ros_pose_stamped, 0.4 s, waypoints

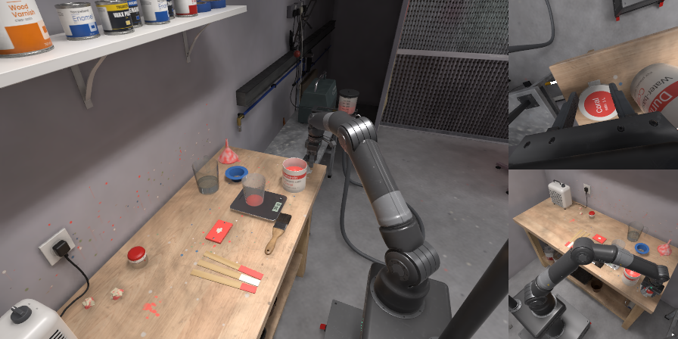R 483 -510 68, 0 0 -100, 1 100 0, 58. Camera 244 702 876, 35 -74 -58, -91 -40 -3
pose: {position: {x: 0.4832, y: -0.5104, z: 0.0681}, orientation: {x: 0.006, y: 1.000, z: 0.001, w: 0.000}}
gripper: {position: 0.0582}

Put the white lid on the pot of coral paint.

pose: {position: {x: 0.4837, y: -0.5109, z: 0.0385}, orientation: {x: 0.005, y: 1.000, z: -0.003, w: 0.000}}
